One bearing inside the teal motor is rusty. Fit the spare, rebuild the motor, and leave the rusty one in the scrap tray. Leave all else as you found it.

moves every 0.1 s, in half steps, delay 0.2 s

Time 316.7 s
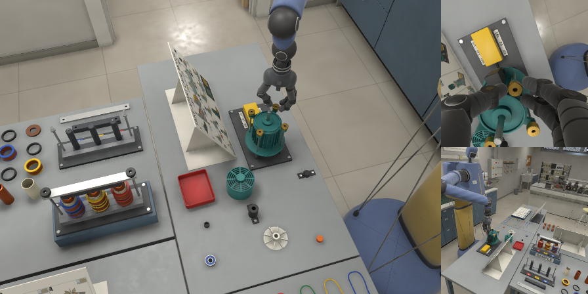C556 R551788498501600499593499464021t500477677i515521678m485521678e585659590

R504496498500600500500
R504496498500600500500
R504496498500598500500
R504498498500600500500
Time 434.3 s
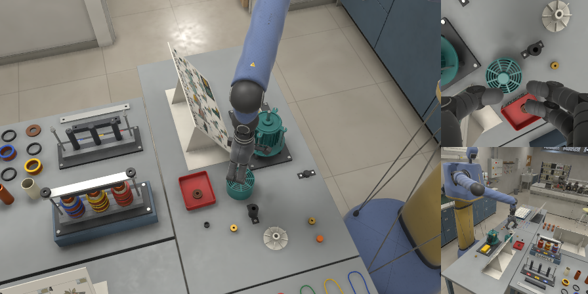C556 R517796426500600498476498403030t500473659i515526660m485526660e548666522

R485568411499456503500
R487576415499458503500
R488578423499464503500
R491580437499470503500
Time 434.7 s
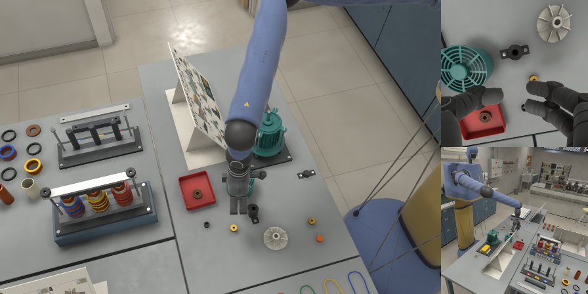C556 R513811407501600498509498400030t500473659i515526660m485526660e546674500

R495566461499480503500e504544442
R498548484499490503500e504532468
R500524496499496503500e503518486
R502506499
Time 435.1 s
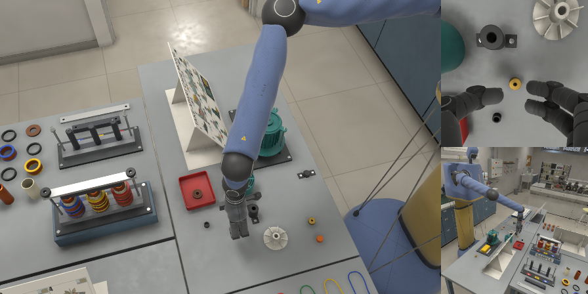C556 R511825398501600498525498403030t500473659i515526660m485526660e546683486

hold
hold
R502514499
R500528500
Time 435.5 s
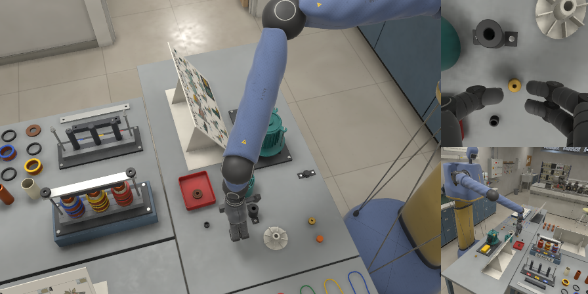C556 R511826398501600498525498403030t500473659i515526660m485526660e546683486

R500534500
R500530500
R504528500
R504522498
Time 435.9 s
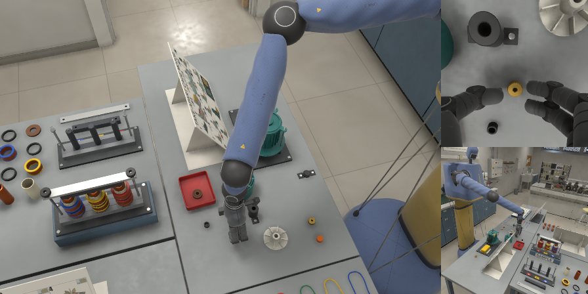C556 R511833398501600498525498403030t500473659i515526660m485526660e547688484

R501510497
R502502499
hold
hold
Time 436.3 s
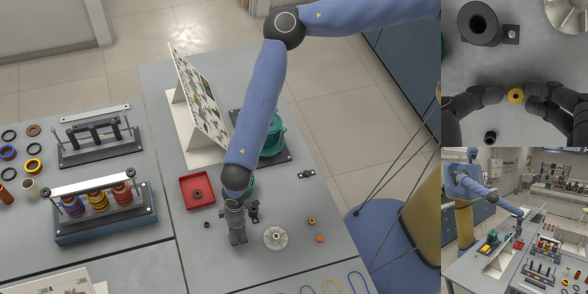C556 R511836398501600498525498403030t500473659i515526660m485526660e548691484

Rt500504500i500495500m500496500
Rt500505500m500495500
Ri500495500m500495500
Rt500503500i500495500m500495500
Rt500503500i500495500m500495500
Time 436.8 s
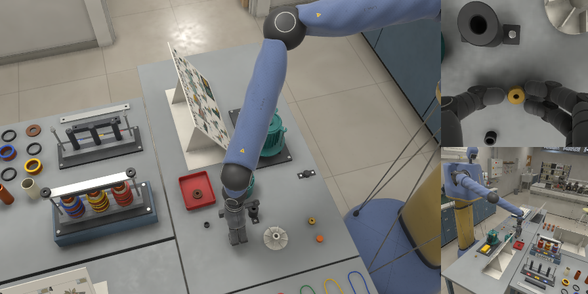C556 R511837398500600498525498403023t500477659i515522660m485523660e548691484

Ri500495500m500495500
Rt500503500i500495500m500495500
Rt500499500i500500499m500495500
Rm500495500
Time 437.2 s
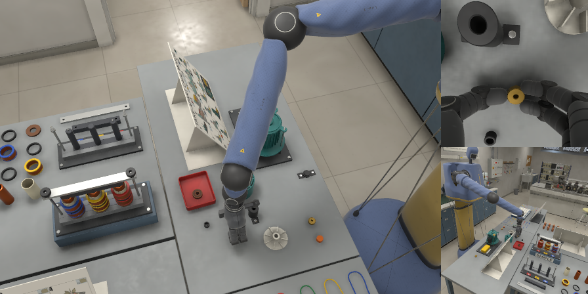C556 R511837398500600498525498403015t500479659i515517661m485517660e548691484

Rt500501499i500498499m500500499
Rt500504498i500496499m500499499
Rm500500499
Rt500504498
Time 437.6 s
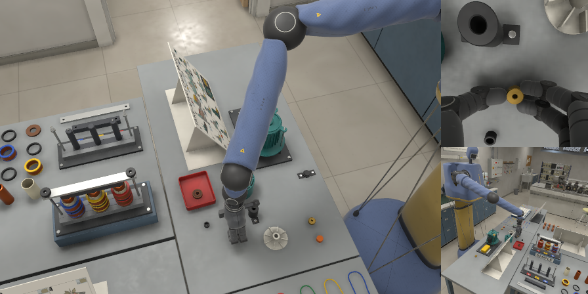C556 R511837398500600498525498403014t500478659i515517660m485515660e548691484

Rm500498499
Ri500496499
Rt500504499m500497499
hold
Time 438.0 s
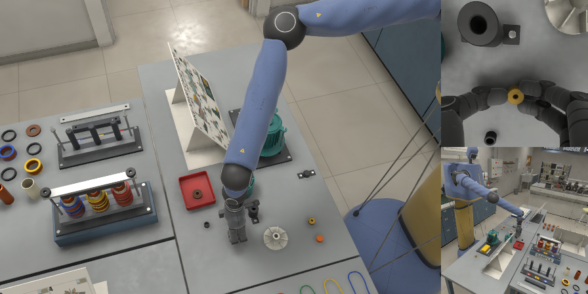C556 R511837398500600498525498403013t500480658i515516660m485515660e548691484

hold
R502492499i500496498
R504488498
R503480497
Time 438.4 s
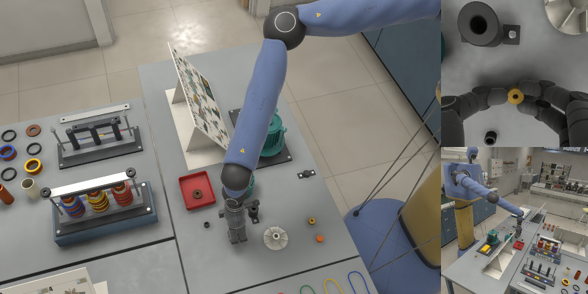C556 R511836398500600498525498403012t500480659i515515660m485514660e548691484

R501474497
R502470499
R502474499e498484496
R502484499
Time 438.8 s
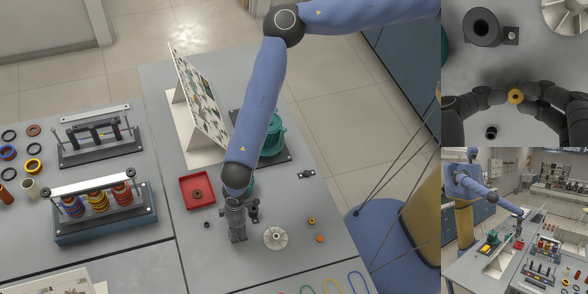C556 R511833398500600498525498403012t500480659i515515660m485515660e547688485

hold
hold
hold
R504474505500494500500
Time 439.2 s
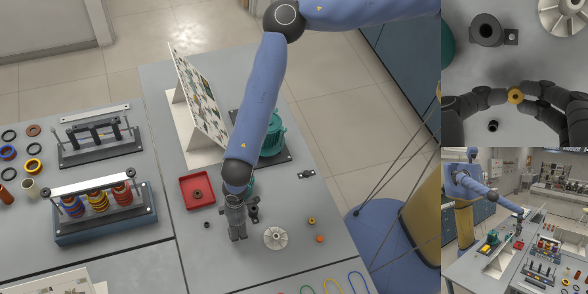C556 R511830398500600498525498403012t500480659i515515660m485515660e547686485

R507450512500486500500
R513430531500474500500
R522426554500462500500i500495497
R525426572500450500500t500505498e495426567
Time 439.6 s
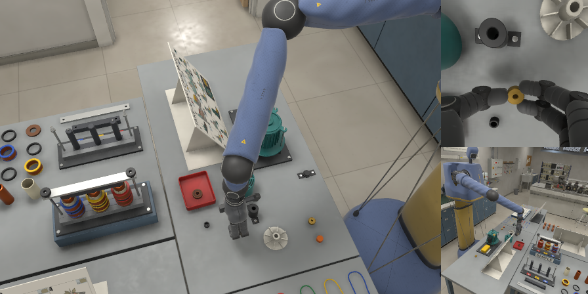C556 R512824400500600497532498405012t500480659i515515660m485515660e546679490

R528432579501442497500m500497498
R529436583501436497500
R530440585501432497500
R532442589501428497500e513428568
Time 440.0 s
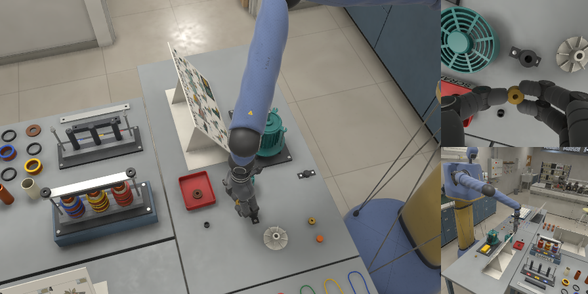C556 R517810415501600498564498423012t500480659i515515660m485514660e546663506

R535444592501428497500e517448579
R533448592502428499500e521468595
R535452596502428499500e525474593
R533456592501432497500e528488596
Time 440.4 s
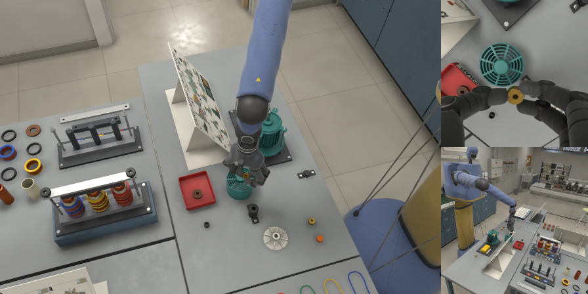C556 R523798434502600499594498465012t500480659i515515660m485514660e550652525

R533460592501438497500
R533464592501446497500
R533468586502454499500e539500590
R527482571502466499500e534518579
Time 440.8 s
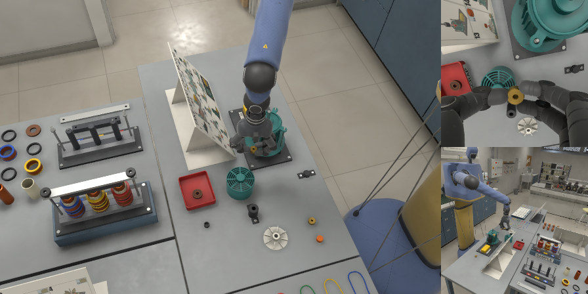C556 R529790454502600500599498512012t500480659i515515660m485514660e557647545

R521498556502478499500
R509512529502488499500
R506522509
R503516497
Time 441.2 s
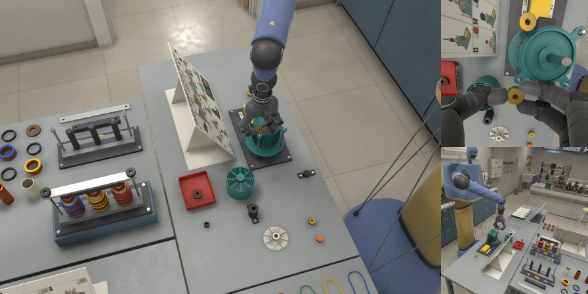C556 R534787468502600500594498534012t500480659i515515660m485514660e562649557

hold
hold
hold
hold
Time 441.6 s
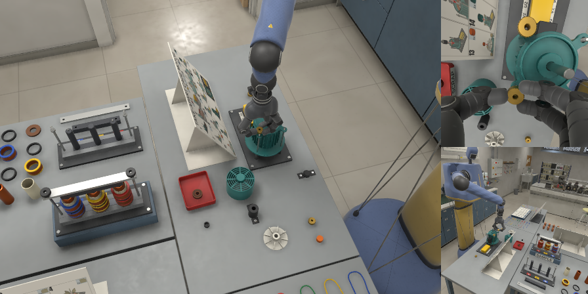C556 R534791468502600501594497535012t500480659i515515660m485514660e562650556

R504506498e500516504
R504514500e501530508
R504516500e502538510
R504514500e502534510
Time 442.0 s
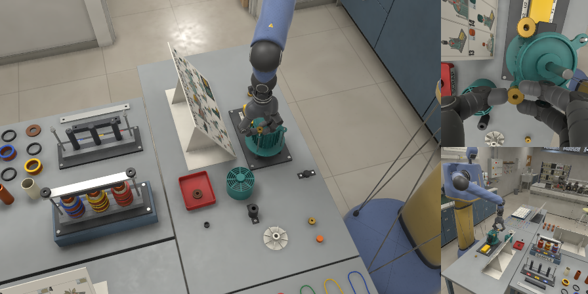C556 R534792468502600501594497535012t500480659i515515660m485514660e562653557

R502506499
hold
hold
R502496499500530500500
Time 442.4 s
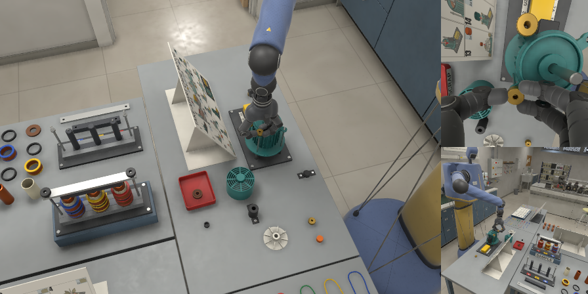C556 R535795469502600501594497535012t500481659i515515659m485515660e562657558

R503496501500560500500t500503499i500496498m500498500
R503498501500584500500
R503498501500594500500t500504498i500495498m500497499e508522514
R503498501501600502500
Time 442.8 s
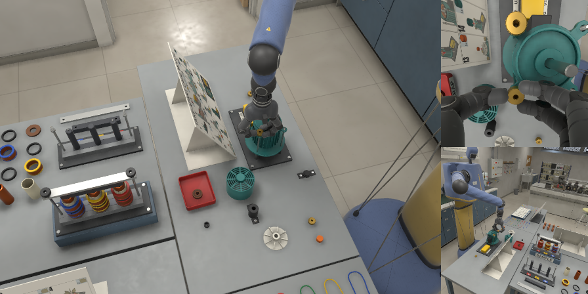C556 R535794469503600500600497507012t500480659i515515660m485515660e563660560

R504496500501600502500
R504496500500600500500e509520518
R504498500500598500500
R504498500500596500500
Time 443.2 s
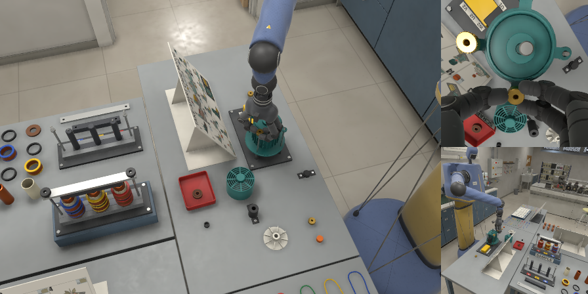C556 R535794469501600499580498440012t500480659i515515660m485515660e565664564

R504496500500588500500e507518512
R504496500500566500500
R504498498500534500500
R504498498500510500500
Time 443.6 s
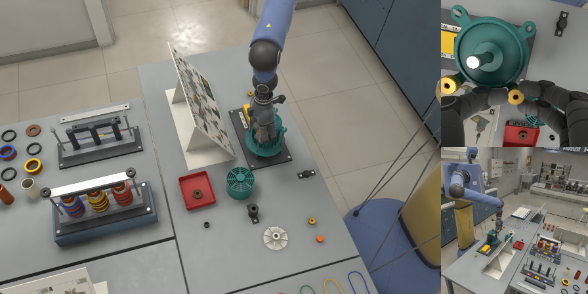C556 R535794469501600498526498404012t500480659i515515660m485515660e566666565

hold
hold
Rt500502499i500497499m500498499
Rt500501500i500499500m500499500
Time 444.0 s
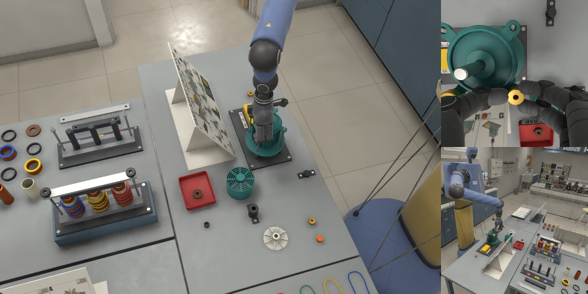C556 R535794469501600498517498402013t500480659i515515660m485515660e566667566

Rt500499500i500501500m500501500
Rt500497500i500503500m500503500
Rt500496500i500504500m500504500
Rt500492501i500509500m500509500
Rt500490501i500509500m500511499
Rt500491501m500507500
R502498499t500493500m500503500
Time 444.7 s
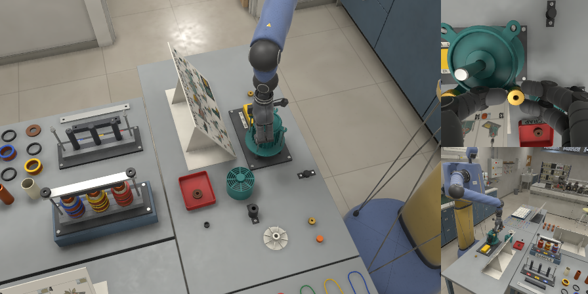C556 R535794469501600498518498402023t500475659i515521660m485521661e566667566

hold
hold
hold
Rt500500501
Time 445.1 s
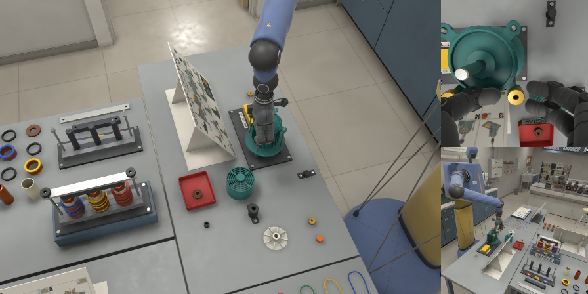C556 R535794469501600498518498402036t500468658i515526660m485527660e566667566

Rt500501501
Rt500502501
R504488498
R504468498t500502501
R506452493500496500500t500503500
R512442482500488500500e499472498
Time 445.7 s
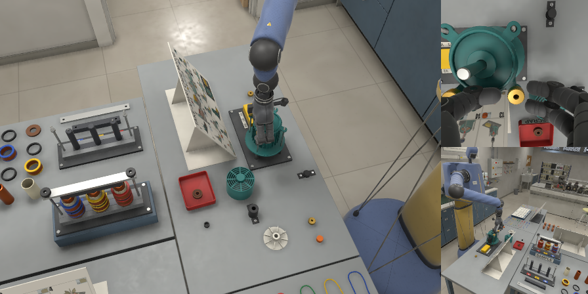C556 R535792469500600498518498402034t500470659i515526660m485527660e566666566

R524452464500478500500e490476480
R537470442500470500500e479484465
R550492426502462499500e468496448
R557514416502454499500e462510429
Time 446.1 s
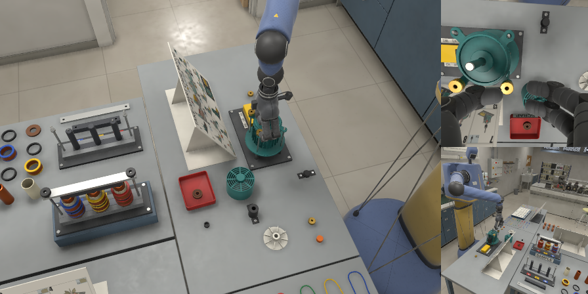C556 R539783463500600497531497405032t500472659i515526660m485527660e564660563

R560526413500446500500e463512424
R559534418500442500500
R557536418500438500500
R557546418499438498500
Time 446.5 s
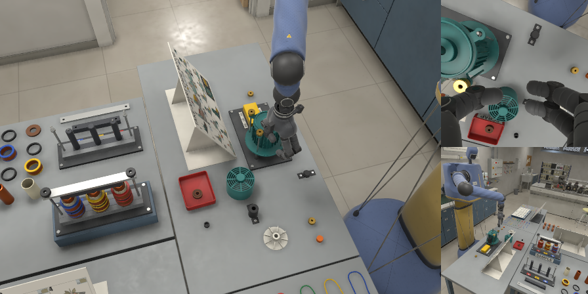C556 R551788445501600499564498423032t500472659i515526660m485527660e556662546

R557548418497436499500e471530413
R555548422498436501500
R553552424500438500500
R553554422500440500500
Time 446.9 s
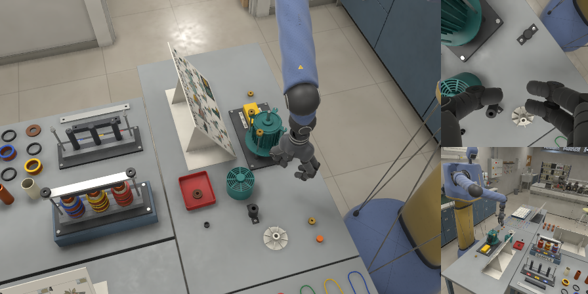C556 R562798429502600499592498460032t500472659i515526660m485527660e549668526

R552558425498442501500
R551562430498446501500e492542411
R546564434498454501500e496542415
R544566439500460500500e499546423
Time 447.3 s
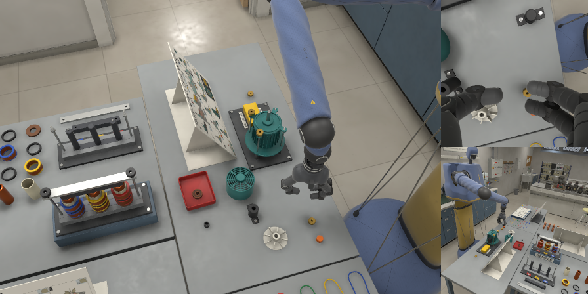C556 R573811413502600501600498501032t500472659i515526660m485527660e546676506

R533564454500470500500e503548443
R519550473498482501500e504538468
R511534489498492501500
hold
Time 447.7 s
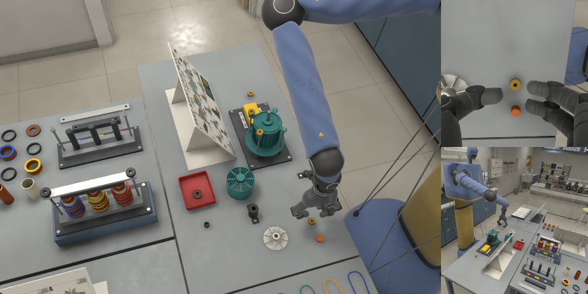C556 R579824404503600501597497524032t500472659i515526660m485527660e547685491

R502502499
hold
hold
R502514499
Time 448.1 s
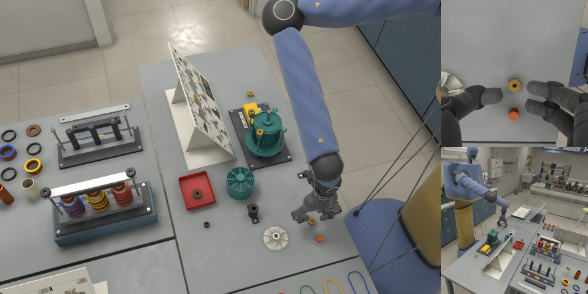C556 R579826403502600501597498525032t500472659i515526660m485527660e547687491

R502528499
R504534498
R501530497
R502528499
